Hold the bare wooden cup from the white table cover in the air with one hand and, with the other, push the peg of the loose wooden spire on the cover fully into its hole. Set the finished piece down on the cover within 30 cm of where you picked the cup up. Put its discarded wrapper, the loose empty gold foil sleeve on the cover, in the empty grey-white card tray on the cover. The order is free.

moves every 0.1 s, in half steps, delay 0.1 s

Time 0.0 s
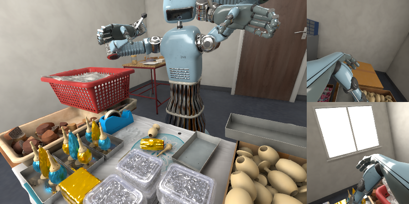C524 R460497428524557421412479458108t516523626i525655627m507655627r489656622l472656603e428514519 L571497372459556428412498548108t516477626i525345627m507345627r489344622l472344603e624456442

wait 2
Lr500512503l500503502
Lr499548501l502530515
Li501500500r500579478l507571508
Lr501575450l509587472
Lr502542453l504559448
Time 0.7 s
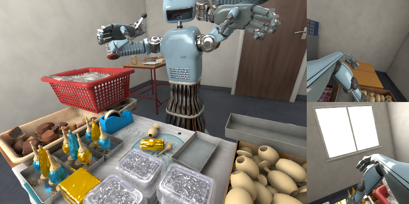C524 R460497428524557421412479458108t516523626i525655627m507655627r489656622l472656603e428514519 L571497372459556428412498548108t516477626i525345627m507345627r488411613l477398618e624456442

Lr501513472l502522458
Lr501502492l501503482
Ll502500497
Lr501500498l502500497
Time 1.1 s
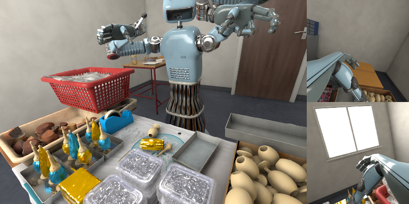C524 R460497428524557421412479458108t516523626i525655627m507655627r489656622l472656603e428514519 L571497372459556428412498548108t516477627i526345627m507345627r490437574l479439569e624456442

Lt500493501i500512500m500512500l501500495
L498504500t500488500r500500499
Li500512500m500512500
L498502500t500490500i500512500m500512500
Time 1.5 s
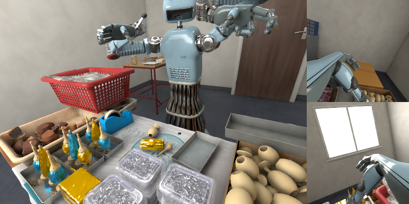C524 R460497428524557421412479458108t516523626i525655627m507655627r489656622l472656603e428514519 L571498372459556428412498548093t516466627i526357627m506357627r491437571l479440564e624456442

Lt500491501i500512500m500512500
Li500505500m500505500
Li500504500m500505500
Lt500495498
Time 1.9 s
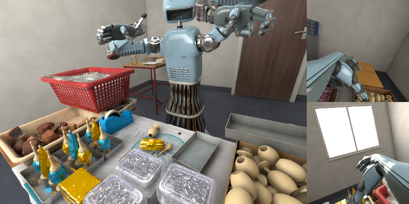C524 R460497428524557421412479458108t516523626i525655627m507655627r489656622l472656603e428514519 L571498372459556428412498548075t516459628i526367627m506367627r491437571l479440563e624456442

hold
Rr500494502l500499501 Lt500496500
Rr499469502l501482512 Lt500499500i500501500l501500499
Ri501500500r500424483l506440514 Lt500499500i500502500m500501500r500500497l501500497
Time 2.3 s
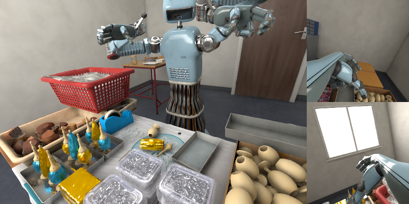C524 R460497428524557421412479458108t516523626i525655627m507655627r488645625l472651607e428514519 L571498372459556428412498548068t516454628i526369627m506370627r491437571l479440563e624456442

Rr501419455l509413485 Lt500499500r500501496l501500496
Rr502447452l506428450 Lr500500496
Rr502482471l503467448 Lt500499500r499500496l501500497
Rr501497492l501494474 Lt500499500l500500497
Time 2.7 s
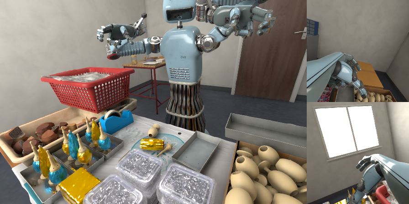C524 R460497428524557421412479458108t516522627i526655627m507655627r490565578l479560572e428514519 L571498372459556428412498548066t516453628i526371627m506371627r491437567l480439559e624456442

Rr501499497l500501493 Ll500499497
Rl501501496 Li500499500m500499500r500500503l500500502
Rr500499497 Lr500500503l500499503
Rr500499497l501500498 L500504500503502504500l501500502
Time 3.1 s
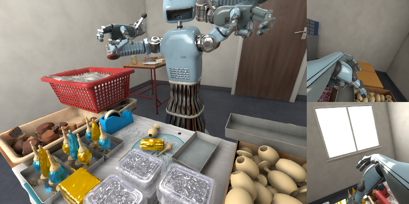C524 R460497428524557421412479458108t516523626i526655627m507655627r491564575l480561563e428514519 L571498372459556428412498548066t516453628i526370627m506370627r491438568l479439559e624456442

L495514497505504507500r500500503l501500502
Rr500500498 L489524496508504513500
L483534495512506520500r500500503l501500502e515518491
L475542494516510530500r500499502e524530487
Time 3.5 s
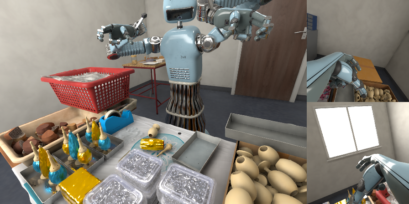C524 R460498428524557421412479458108t516523626i526655627m507655627r491563573l480561563e428514519 L568503371451556433415486551066t516453628i526370627m506370627r491438571l479439562e626459441

L467550496521514535500l501500501e530538484
L457556498524516542500e534546484
L443556502525518550500e535558479
L432552508528518556500e534568475
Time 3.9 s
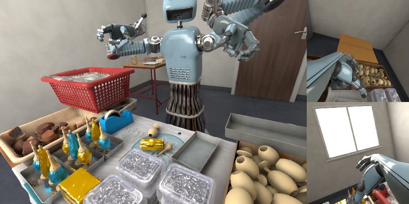C524 R460498428524557421412479458108t516523626i526655627m507655627r491563572l480561563e428514519 L557515372427546449432452555066t516453628i526370627m506370627r491437572l479439563e633469437

L421544514530520564500e535576477
L411532522531520572500e534588475
L401514528535520579500e528598475
L399494529536520585500
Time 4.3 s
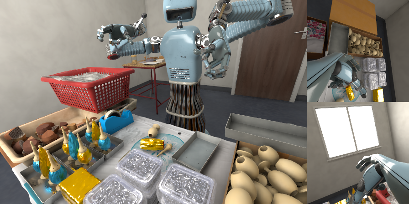C524 R460497428524557421412479458108t516523626i526655627m507655627r491563572l480561563e428514519 L536520377406509469477413544066t516453628i526370627m506370627r491437572l479439563e639486432

L403470528537518591500
L414446528540518596500e504624479
L429426521541516602500e495626485
L451410509541512604500e484628489
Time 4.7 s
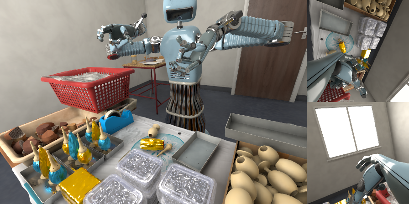C524 R460497428524557421412479458108t516523626i526655627m507655627r491563572l480561563e428514519 L518506382418450474548414515066t516453628i526370627m506370627r491437572l479439563e640511427

L475402496544508606500e472628493
L503404481546506609500e459628497
R500498502 L528414466549502611500e448626503
L551436448552498608500e435622510
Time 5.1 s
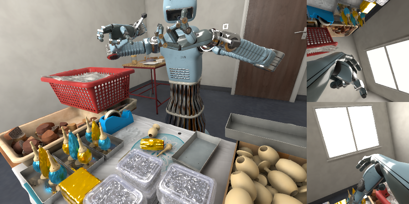C524 R460498428524557421412479458108t516523626i526655627m507655627r491563572l480561563e428514519 L519486379467417455594467492066t516453628i526370627m506370627r491437572l479439563e635532426

L566466437556496606500e422618516
L573502430558494603500e413610522
L572540426559490599500e405598525
L561576432562488594500e400588531
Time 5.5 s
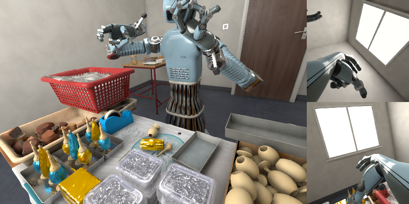C524 R460497428524557421412479458108t516523626i526655627m507655627r491563572l480561563e428514519 L537483362529444422588547500066t516453628i526370627m506370627r491437572l479439563e619556429

L544608443565488588500e395576537
L521636460568488581500e394562542
L488658478573494578500e396548541
L435678498581508575500e405532534
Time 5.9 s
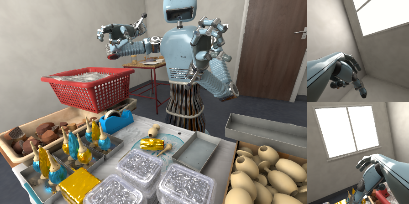C524 R460497428524557421412479458108t516523626i526655627m507655627r491563572l480561563e428514519 L544518350549526417536581546066t516453628i526370627m506370627r491437572l479439563e592575439

L387672517577524567500e428514517
L373646529565532557500e458502502
L383620538555530547500e478494492
L398602545550526538500e488492488
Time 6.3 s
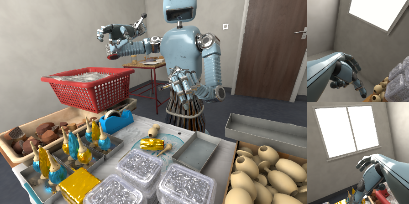C524 R460497428524557421412479458108t516523626i526655627m507655627r491563572l480561563e428514519 L517554357509578439516560579066t516453628i526370627m506370627r491437572l479439563e581577441

L416590550548520530500e492492487
L430580551545516524500e494492487
L444570549538512519500e496492491
L457560544533508516500e499494492
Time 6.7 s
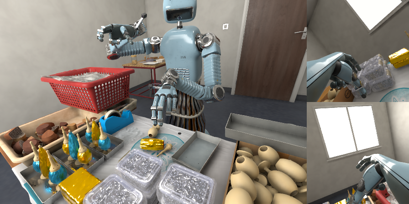C524 R460497428524557421412479458108t516523626i526655627m507655627r491563572l480561563e428514519 L499574369486594468517534592066t516453628i526370627m506370627r491437572l479439563e579575439

L469548540530504511500e497494492
L477538533524504508500e497496492
L484526525517502505500e499496494
L491516516511502502500e499498496
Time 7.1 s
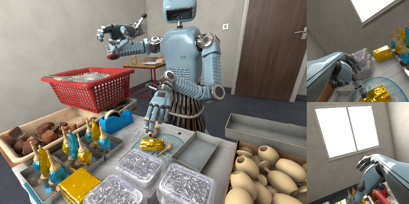C524 R460497428524557421412479458108t516523626i526655627m507655627r491563572l480561563e428514519 L493583377479597486518518597066t516453628i526370627m506370627r491437572l479439563e579574437

L495506507504502501500e500498498
hold
hold
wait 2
R505498493501500504500 L504510499
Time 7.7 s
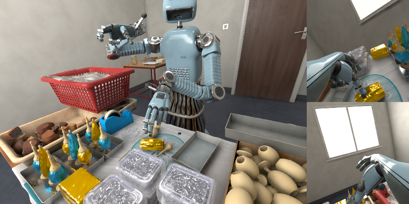C524 R460497428524557421412479458108t516523626i526655627m507655627r491563572l480561563e428514519 L493584378479597488518516597066t516453628i526370627m506370627r491437572l479439563e579574437

R512496486504502509500t500505500i500494500m500494500 L506524497
R519494472507504517500t500509502i500488500m500488500 L507542495
R525494461509504525500t500510501i500488500m500488500 L509556492
R532492451510506531500t500510500i500488500m500488500 L505558493
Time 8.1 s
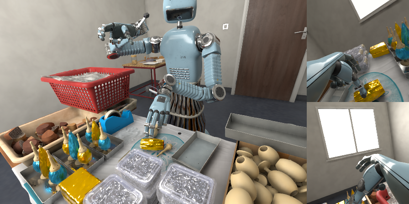C524 R462497423517562423414472459101t516529627i526646627m506646627r491563572l480561563e430511508 L494591377479597488518516597066t516453628i526370627m506370627r491437572l479439563e581576440

R535492449510506533500t500512500i500488500m500488500 L501554496
R530496454510502533500i500488500m500488500 L500544498
R522500463508496533500i500488500m500488500e513478473 L498532498
R511506474501488530500t500505498i500488500m500488500e497488507 L496520501
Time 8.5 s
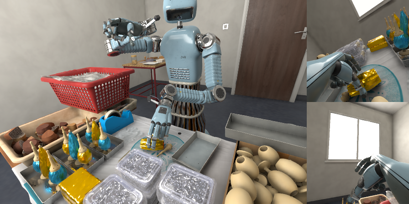C524 R468496414500569427420456459077t516539629i526633627m506633627r491563572l480561563e435507496 L494601376479597488518516597066t516453628i526370627m506370627r491437572l479439563e582578443

R505512483499482529500t500506500i500488500m500488500 L498512500t500494500i500506500m500506500
R501514492497476529500t500512500i500488500m500488500 Lt500488500i500512500m500512500
R497516496495474527500t500512500i500489500m500489500 Lt500488499i500512500m500512500
R495518497497474527500t500512499i500495500m500495500 Lt500488499i500512500m500512500
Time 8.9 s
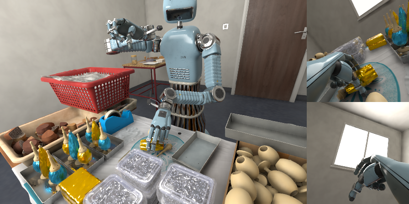C524 R469499409492567427442437449049t516550628i526616627m506616627r491563572l480561563e432507505 L494604376479597488518516597050t516445628i526379627m506378627r491437572l479439563e582578443

R495518495497474527500t500512499i500496500m500496500 Lt500490499i500505500m500505500
R495518497497474527500t500512499 Lt500495499i500505500m500505500
R495516497496474525500t500501500i500497500m500498500r500500498 Lt499500500i500501500m500501500
R495518495496472525500t500499500m500498500r500500496l500500497e488498559 Lt500499500i500503500m500502500r500500497l501500498
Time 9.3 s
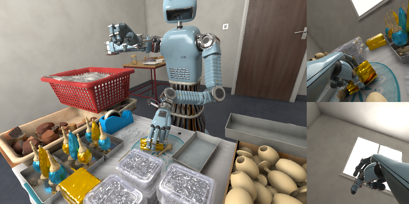C524 R468503407492564424467426441029t516565627i526610627m506611627r491563572l480561563e428508518 L494604376479597488518516597031t517434627i526387627m506387627r491437572l479439563e582578443

R495522495499472527500t500501500i500499500m501500500r500500499l501500500 Lm500502500r500501496l501500496
R497530492506474523500t500504500m500499500r500500498l501500499
R500538490511476518500r499500497l501500498 Li500501500r499500496l500500497
R502546487519478517500t500503499i500501500m500501500r499500501l500500501 Lt500499500i500501500m500501500l500500497
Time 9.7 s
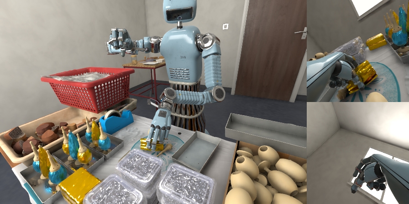C524 R467509405496565424494424435027t516565627i526609627m507610627r491563570l480561561e427507526 L494604376479597488518516597028t516434627i526389627m506389627r491438568l480439559e582578443

R503554485525480516500m500501500 Lt500498500i500502500m500502500
R503556483527480513500 Li500503500r500499499l501500500
R505558483529480513500l501500501e504456487 Lr500499501
R505558483529480515500 Lm501501500l501500502
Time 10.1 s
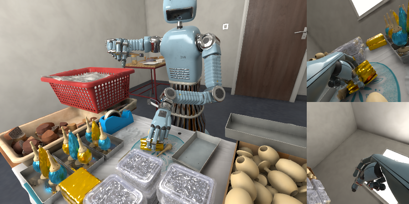C524 R468522402498578437514438423026t516568626i526610627m507611627r490563572l479561562e427501525 L494604376479597488518516597025t516432627i526391628m506390627r491438566l479439557e582578443

R507556482529480515500 Lt500499500r500499502l501501502
R507558480529480513500 Lm500501500l501501502
R507558480529480513500 Lr500500502
R507558480529480515500 Lm500501500l501500501
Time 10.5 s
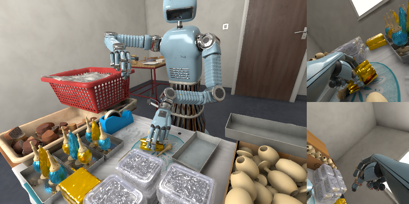C524 R469536399498589455533458415026t516568626i526610627m507611627r490563572l479561562e430489516 L494604376479597488518516597023t517431627i526392628m507391627r491437568l479439560e582578443

R507558480529480515500 Ll501500501
R507560482529480515500
R505560483527482515500 Li500501500
R505554483525484514500 Lr499500501
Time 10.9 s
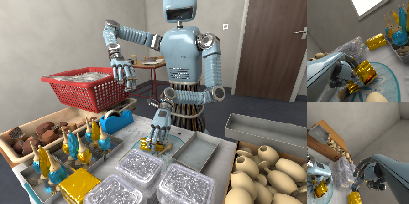C524 R471550395493597475550482415026t516568626i526610627m507611627r490563572l479561562e440477499 L494604376479597488518516597022t517431627i526392628m507392627r491437569l479439561e582578443

R506546487523486512500 Ll501500501
R504534491516490509500
R501520494509494506500
R500508498505496503500
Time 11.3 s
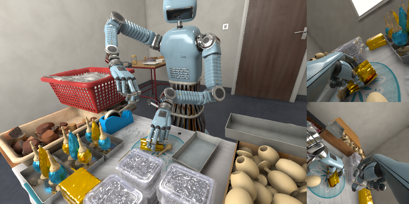C524 R471558393487598487559497419026t516568626i526610627m507611627r490563572l479561562e448474489 L494604376479597488518516597022t517431627i526393628m507392627r490437570l479440561e582578443

hold
hold
hold
L500492500
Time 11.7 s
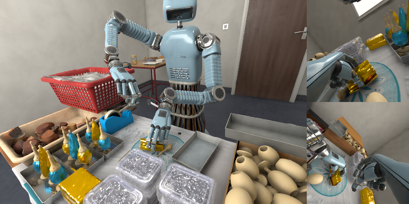C524 R471559393486598489560500420026t516568626i526610627m507611627r490563572l479561562e449473488 L494604376479597488518516597022t517431627i526393628m507392627r490437570l479440561e582578443

L500482500e502496489
R500500502 L500466502e501492484
L500454500
L508448499500498500500
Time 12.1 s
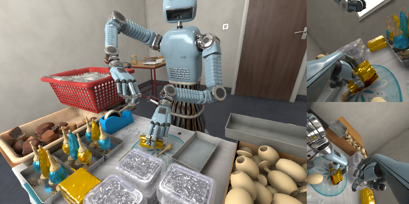C524 R471560393486598489560500420026t516568626i526610627m507611627r490563572l479561562e449474488 L494597376479597488518516597022t517431627i526393628m507392627r490437570l479440561e582577441

L518450497500494500500
L535460492500486500500t500499501
L550474487500480500500
L566488482500474500500
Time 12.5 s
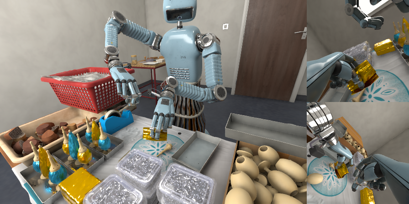C524 R471560393486598489560500420026t516568626i526610627m507611627r490563572l479561562e449474488 L501589374480597486509516598021t517430628i526393628m507392627r490437570l479440561e583576440

L578498480500468500500m500501500e520504507
L582502481498466500500
L584502481498466498500t500497499i500504500m500504500
L584502479500466498500
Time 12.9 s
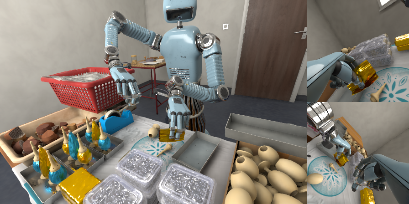C524 R471560393486598489560500420026t516568626i526610627m507611627r490563572l479561562e449474488 L519589370483597481484517597019t517429628i526394628m507393627r490437570l479440561e587577442

L580502479500468498500i500504500m500503500
L572502483500472498500t499498499m500502500e516500501
L562502485498474500500i500502500m500502500e514498497
L543502488498482500500
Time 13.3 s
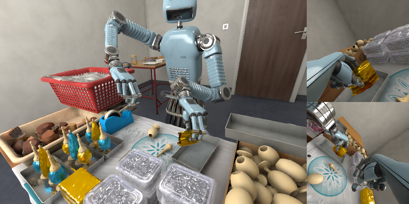C524 R471560393486598489560500420026t516568626i526610627m507611627r490563572l479561562e449474488 L536589365488597477463517591011t516425626i526398628m507397627r490437570l479440561e591578443

L525502493500490498500
L512500498500494498500
hold
hold
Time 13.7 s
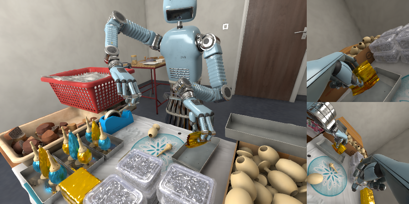C524 R471560393486598489560500420026t516568626i526610627m507611627r490563572l479561562e449474488 L539589364490597476458518589011t516425626i526399628m507398627r490437570l479440561e591578443

hold
hold
R508504497 L499508504
R515512491 L498518509
R523522484 L496532511
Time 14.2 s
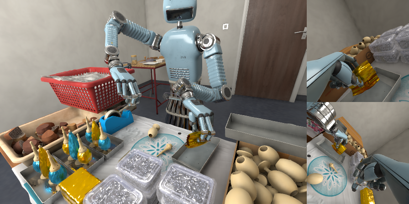C524 R472560393486598489560500420026t516568626i526610627m507611627r490563572l479561562e450475487 L539591365490597476459518589011t516425626i526399628m507398627r490437570l479440561e591579444

R533532478 L496540509
R540540474500502500500 L497540505
R545542469 L498536500
R547544469 L498524498
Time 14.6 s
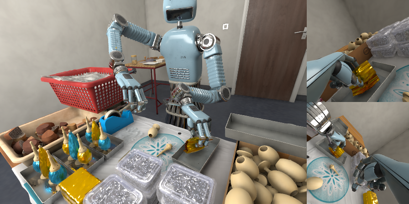C524 R480568387486599490560500420026t516568626i526610627m507611627r490563572l479561562e453481479 L538599366490597476459518589011t516425626i526399628m507398627r490437570l479440561e591580448

R549546469 L500514498
R549544467 L500506500t500504502i500495500m500496500
R549544467 Lt500510502i500486500m500487500r500500501l501500501
R549546469 Lt501513502i500481500m500481500
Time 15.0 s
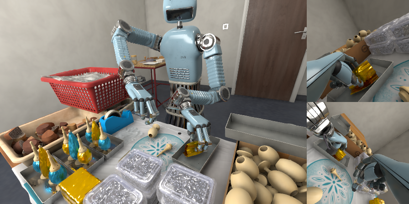C524 R490578380486599490560500420026t516568626i526610627m507611627r490563572l479561562e460490470 L538602366490597476459518589015t516428627i526396628m507395627r490437570l479440562e591581448

R547544469 Lt500514500i500485500
R542540472 Lt500512500
R536534477 Lt500506500
R525522483
